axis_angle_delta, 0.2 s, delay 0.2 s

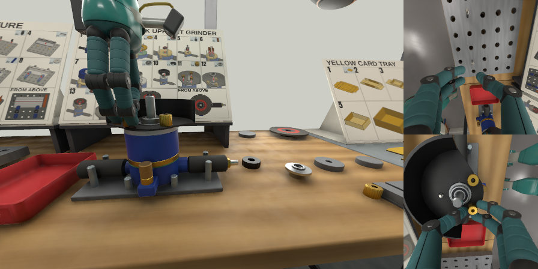R 407 74 120, -6 0 -100, -100 -4 6, 10, tips 0 -14 144, 12 19 147, -12 8 143. L 372 453 195, 0 0 -100, 98 -17 0, 19, tips 0 19 145, 12 -18 146, -12 -18 147. Base. Head -6 16. Camera 190 -10 149, 96 -10 -27, -11 -99 0

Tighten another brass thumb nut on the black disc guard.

right position: 0.0 -0.1 1.4; rotation: -0.88 0.11 0.46 0.6; gripper: 1.3; thumb: 0.0 -0.2 0.1; index: 0.0 -0.2 0.0; middle: 0.0 0.2 0.0
left position: 0.0 0.0 0.0; gripper: 1.9; thumb: 0.0 0.1 0.0; index: 0.0 -0.1 0.0; middle: 0.0 0.0 0.0
base: 0.0 0.0 0.0
